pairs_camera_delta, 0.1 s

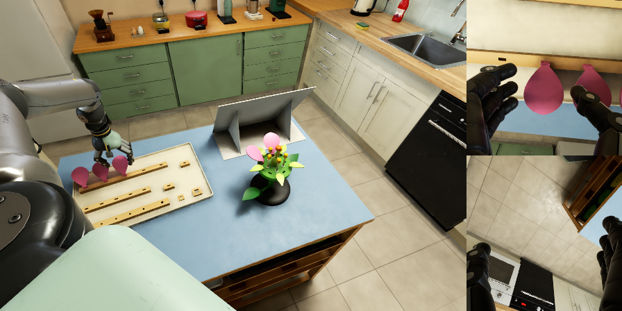R 540 117 211, 0 67 74, -83 -41 37, 126, tips 0 -75 145, 23 74 147, 0 74 147, -23 74 147. L -446 22 889, 0 68 74, -92 29 -28, 62, tips 0 41 145, 23 -40 146, 0 -39 147, -23 -39 147. Base. Head 34 48. Camera 777, 0 -67 -74

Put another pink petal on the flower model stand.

R: position x=+0 y=+0 z=+0 rotation rx=+0.1 ry=+0.0 rz=+0.0 | L: position x=+1 y=+1 z=+2 rotation rx=-0.1 ry=-0.7 rz=+0.0 grip=-1 thumb thumb_x=+0 thumb_y=+0 thumb_z=+0 index index_x=+0 index_y=+0 index_z=+0 middle middle_x=+0 middle_y=+1 middle_z=+0 ring ring_x=+0 ring_y=+0 ring_z=+0 | base forward=+0 left=+0 turn_left=+0.0 | head pan=+0.1 tilt=+0.0
